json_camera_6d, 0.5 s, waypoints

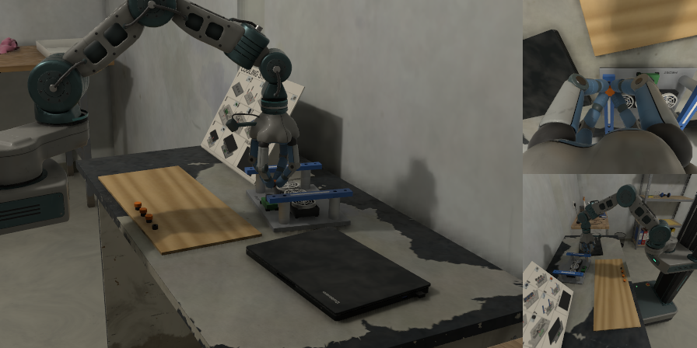R 28 12 1600, 0 95 32, 50 -27 82, 13, tips 0 -16 156, 16 0 157, 0 16 156, -16 0 157. Base. Camera 641, 1 -95 -32
{"arm": {"position": [0.028, 0.012, 1.600], "rotation": [-0.866, -0.161, 0.474, 0.501, -0.273, 0.822], "gripper": 0.013, "thumb": [0.000, -0.016, 0.156], "index": [0.016, 0.000, 0.157], "middle": [0.000, 0.016, 0.156], "ring": [-0.016, 0.000, 0.157]}, "base": [0.000, 0.000, 0.000]}

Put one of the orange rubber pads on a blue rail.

{"arm": {"position": [0.030, 0.022, 1.601], "rotation": [-0.867, -0.161, 0.472, 0.499, -0.276, 0.822], "gripper": 0.000, "thumb": [0.000, -0.008, 0.152], "index": [0.002, 0.000, 0.149], "middle": [0.000, 0.003, 0.149], "ring": [-0.002, 0.000, 0.149]}, "base": [0.000, 0.000, 0.000]}
